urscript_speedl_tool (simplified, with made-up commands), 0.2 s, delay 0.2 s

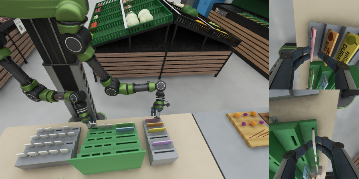R -248 824 435, 26 97 2, -12 1 99, 1, tips 0 -9 145, 12 9 146, -12 9 146. L 190 810 507, -15 97 -19, 14 -17 -98, 18, tips 0 18 145, 12 -17 146, -12 -17 146. Base. Camera 1730, 4 72 69, 100 -5 0

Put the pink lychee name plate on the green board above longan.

right: speedl(in_tool([0.014, -0.004, 0.032, -0.02, 0.01, -0.04]), a=5)
right: rq_move(255)
right: set_thumb([0.000, -0.002, 0.006])
right: set_index([0.000, -0.006, -0.001])
right: set_middle([0.000, 0.000, 0.000])
left: speedl(in_tool([0.006, -0.012, 0.055, 0.00, 0.00, 0.00]), a=5)
left: rq_move(220)
left: set_thumb([0.000, 0.000, 0.000])
left: set_index([0.000, 0.000, 0.000])
left: set_middle([0.000, 0.000, 0.000])
set_base([0.000, 0.000, 0.00])
